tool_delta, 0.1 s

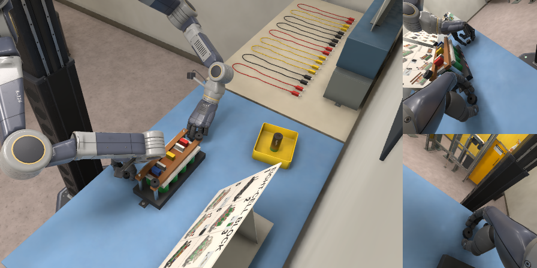R -195 874 629, 0 100 0, -81 0 59, 31, tips 15 24 124, 24 70 125, 6 70 125, -10 40 66, -21 39 60. L 28 873 815, 0 100 0, 53 0 85, 31, tips 16 -23 124, 24 -70 125, 6 -70 125, -10 -40 66, -21 -39 60. Base. Camera 889, 4 73 68, 100 -5 0

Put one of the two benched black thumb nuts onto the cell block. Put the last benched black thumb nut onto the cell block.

R501500500500500500498t500502500i500498500m500497500r500500500l500500500 L500500500500500500498t499497500i500502500m500502500r500500500l500500500 B500500500
